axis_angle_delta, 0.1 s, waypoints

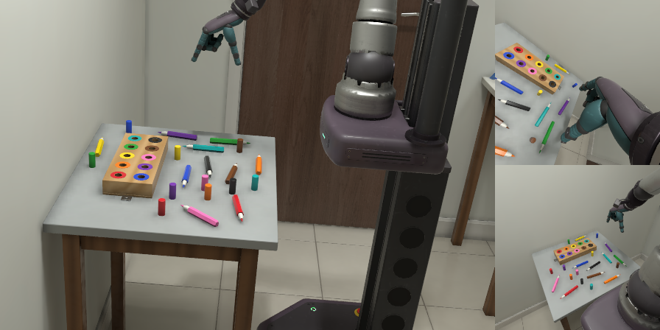R 435 -203 265, 0 0 -100, 100 0 0, 72, tips 15 -12 123, 16 105 124, 6 43 78, -10 40 67, -22 39 64. Base. Camera 344 1515 790, -1 -90 -44, -100 -3 8

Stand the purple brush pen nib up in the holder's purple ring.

position: 0.1 0.0 0.0; gripper: 6.2; thumb: 0.0 1.1 0.1; index: -0.1 -1.1 0.1; middle: 0.0 0.1 -0.4; ring: 0.0 0.0 0.0; little: 0.1 0.0 -0.3
base: 0.0 0.0 0.0
